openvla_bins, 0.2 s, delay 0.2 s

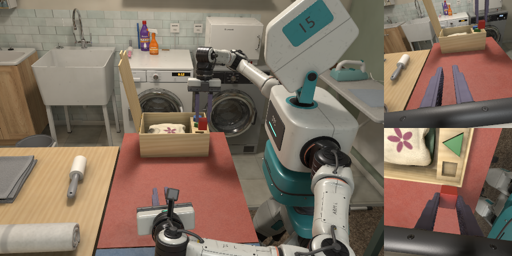R 45 -37 1234, -2 95 31, 100 1 6, 35. L -85 179 824, -18 -21 96, 98 -6 17, 20. Base. Camera 773, 3 -87 -50

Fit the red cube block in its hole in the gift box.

126 129 143 129 127 127 59 128 128 128 128 128 128 39 128 128 128
